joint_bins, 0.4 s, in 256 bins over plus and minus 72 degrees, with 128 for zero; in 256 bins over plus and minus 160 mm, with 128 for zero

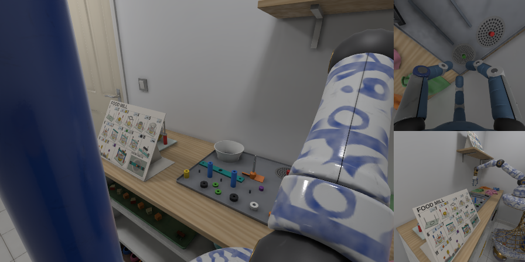R joints 2 47 -1 60 1 69 -20, 668 -24 177, 7 0 -100, 96 29 7, 30, tips 0 -23 147, 20 11 146, -20 12 147. Torso joints 579. Base. Camera -91 22 504, 76 53 -38, 58 -82 0

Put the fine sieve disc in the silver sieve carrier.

128 128 128 128 128 128 128 54 128 128 128 128 128 128 128 128 128 128 128 118 128
